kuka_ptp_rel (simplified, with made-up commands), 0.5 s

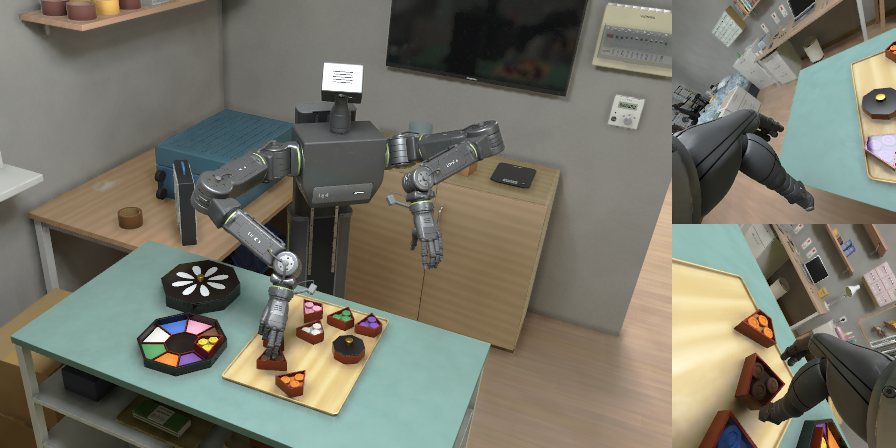R joints 97 49 -118 94 48 -63 78, 602 -321 68, -2 -20 -98, 95 -32 5, 65, tips 12 0 105, 20 78 105, 5 78 105, -9 34 56, -18 33 50. L joints 121 35 -114 112 74 -67 82, 529 92 235, 0 0 -100, -100 0 0, 81, tips 13 10 103, 18 -89 104, 3 -90 105, -11 -90 102, -24 -88 86. Torso joints 701. Base. Camera 1892 -610 1143, -83 28 -48, 29 96 6

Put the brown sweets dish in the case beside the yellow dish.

R: PTP_REL {A1 -2.60, A2 -1.51, A3 -1.62, A4 -2.11, A5 -2.29, A6 2.51, A7 2.84}
R: GRIP(64.2)
R: SET_thumb({thumb_x 0.0, thumb_y 1.0, thumb_z 0.0})
R: SET_index({index_x 0.0, index_y -1.6, index_z 0.0})
R: SET_middle({middle_x 0.0, middle_y -1.6, middle_z 0.0})
